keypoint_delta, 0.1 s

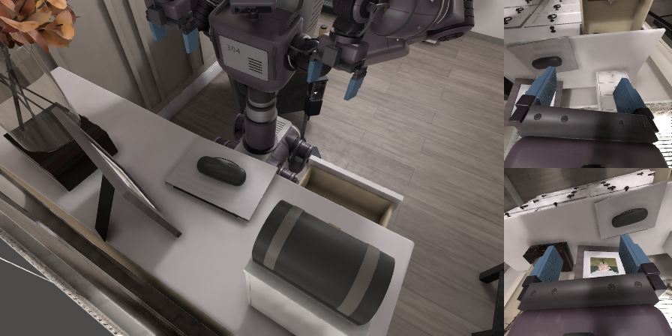R -194 412 687, 0 100 0, 85 0 -53, 94. L 183 448 556, -10 97 -22, 70 -9 -71, 94. Camera 1829, -1 82 58, 100 1 0

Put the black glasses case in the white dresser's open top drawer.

R500500500500499501500499501 L494538510476486473498499490
